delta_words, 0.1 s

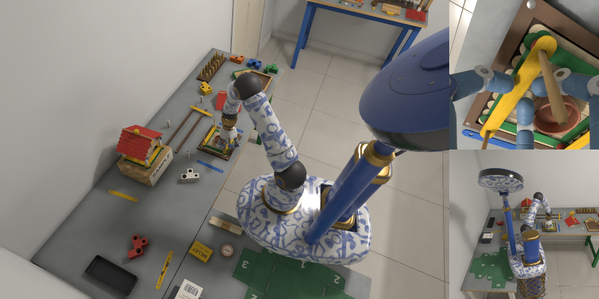R 47 1156 890, 0 100 0, -90 -1 43, 19, tips 0 -19 132, 13 9 132, -14 10 132. Base. Camera 1183, 2 80 60, 100 -3 0

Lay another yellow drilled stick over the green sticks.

R right 0 close 3t500502499i500499500m500499500 B500500500
